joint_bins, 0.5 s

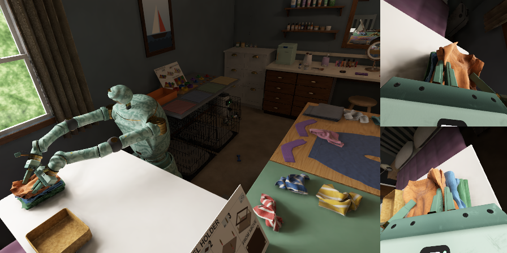R joints 112 20 -90 51 90 -49 64, 858 -137 87, 74 26 -62, -3 -91 -42, 6. L joints 109 -9 -69 20 79 -52 52, 862 -11 91, 72 -32 -62, -4 -90 42, 6. Torso joints 136. Base. Camera 1068 1209 920, -69 -53 -49, -58 81 -6

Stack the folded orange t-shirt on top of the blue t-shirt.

127 127 128 126 128 129 127 12 129 123 130 117 130 131 120 12 128 128 128 128
